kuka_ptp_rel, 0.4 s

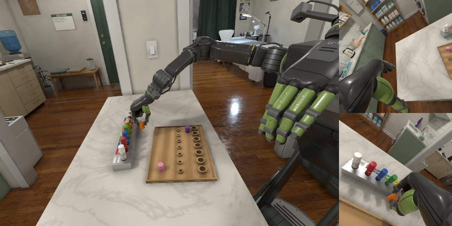R joints 106 53 -120 84 -117 54 -110, 609 -389 104, 4 -1 -100, 90 -44 4, 8, tips 15 29 124, 16 61 125, 7 44 66, -10 41 58, -21 40 53. L joints 114 41 -77 113 82 -98 71, 448 128 335, 0 0 -100, -100 0 0, 96, tips 15 12 123, 21 -106 124, 4 -106 125, -13 -107 122, -28 -104 102. Torso joints 450. Base. Camera 746 290 511, -33 -81 -48, -91 41 -6

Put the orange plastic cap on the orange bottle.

R: PTP_REL {A1 -0.73, A2 -0.76, A3 3.07, A4 -16.68, A5 11.34, A6 -3.17, A7 -19.90}
R: GRIP(0.0)
R: SET_middle({middle_x 0.1, middle_y 1.1, middle_z -3.2})
R: SET_little({little_x -0.4, little_y 1.0, little_z -1.3})
